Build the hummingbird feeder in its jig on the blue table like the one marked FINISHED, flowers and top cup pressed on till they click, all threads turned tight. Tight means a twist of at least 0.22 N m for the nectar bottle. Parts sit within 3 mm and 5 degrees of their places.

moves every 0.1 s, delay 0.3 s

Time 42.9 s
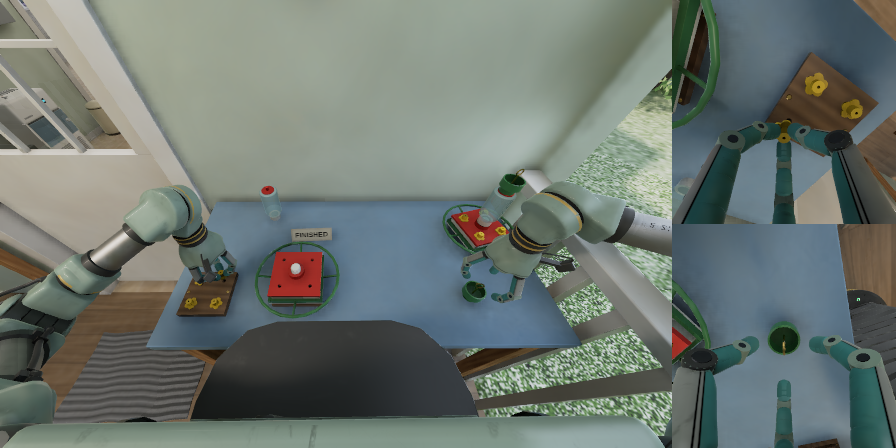C549 R592629317500600500423500437065t500460647i535520647m465520647e641557268 L428633328500600501454501411011t500513646i511494645m488493647e379595282

L568486513
L567494513501500499500e551498544
L557502511e548507533
L542509507e538516519
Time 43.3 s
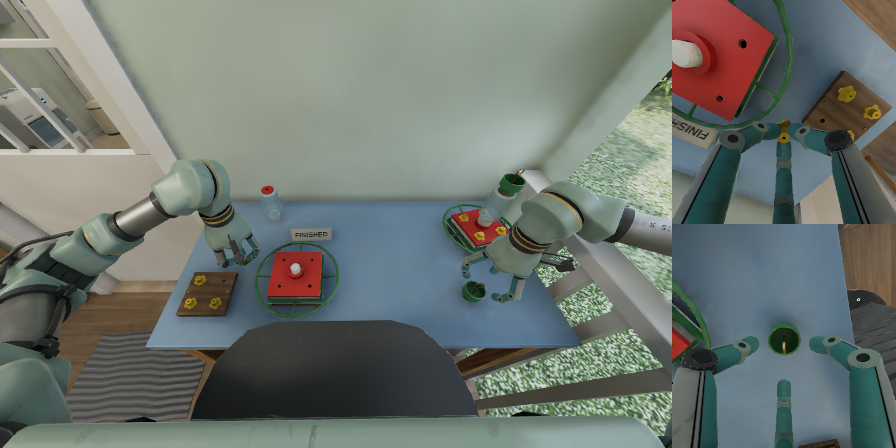C549 R592629317500600500423500437065t500460647i535520647m465520647e641557268 L449624332500600501453501411011t500513646i511494645m488493647e389585299

L525511504e524515509
L511508501
hold
L500500499
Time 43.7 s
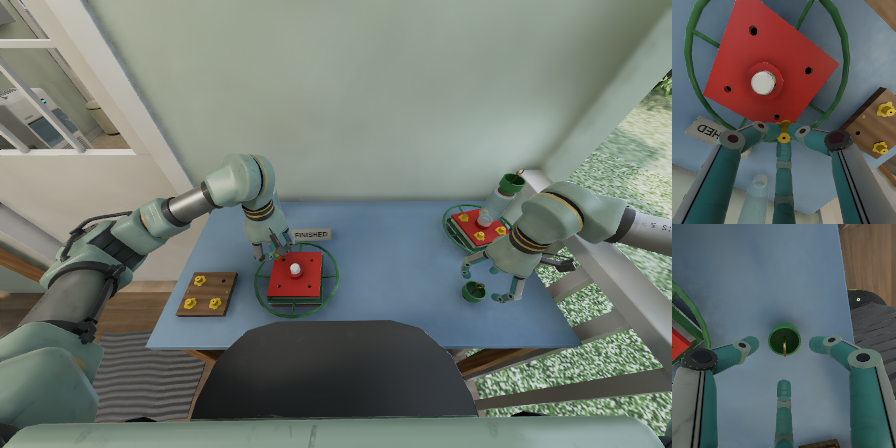C549 R592629317500600500423500437065t500460647i535520647m465520647e641557268 L465626335501600501454502411011t500513646i511494645m488493647e402588308

hold
hold
L499500499502499500500
L499502499504499500500
L499506498
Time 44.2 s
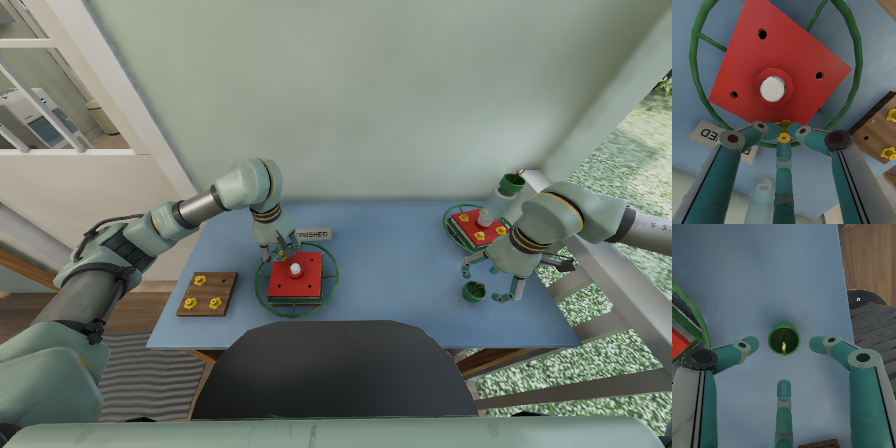C549 R592629317500600500423500437065t500460647i535520647m465520647e641557268 L466627335501600502454502411011t500513646i511494645m488493647e403589308

L499509498502499500500
L499511499
L499513499
L499517499
